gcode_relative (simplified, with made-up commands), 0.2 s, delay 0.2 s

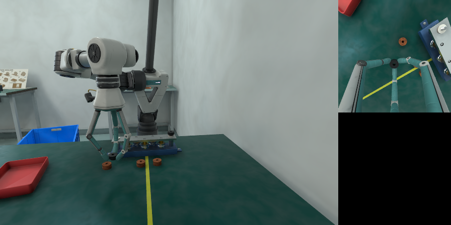R 766 -314 75, 0 0 -100, -20 98 0, 22, tips 0 -18 199, 14 8 199, -15 9 199. Base. Camera 1295 -349 329, -90 37 -24, 38 93 0

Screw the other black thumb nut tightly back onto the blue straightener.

G91 G1 X-38.4 Y7.4 Z9.7 A0.2 B0.0 C22.3 S6.7
